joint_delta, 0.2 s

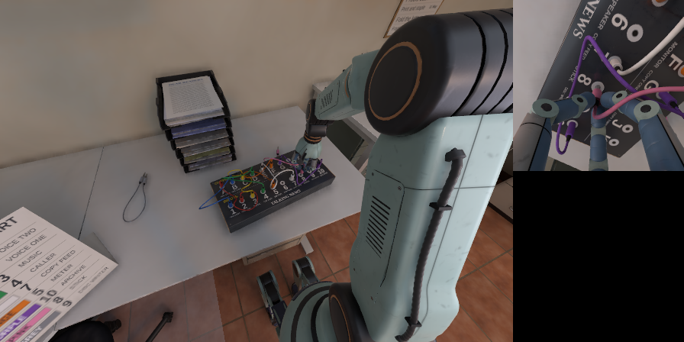R joints 19 15 108 5 47 -31, 409 -147 854, -1 0 -100, 99 15 -1, 8, tips 0 -13 146, 10 6 147, -10 6 147. Torso joints 150. Base. Camera 54 184 1394, 58 -21 -79, -34 -94 0

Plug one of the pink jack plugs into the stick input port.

R504508495501497495494t500505500i495497499m499500499 B500500500
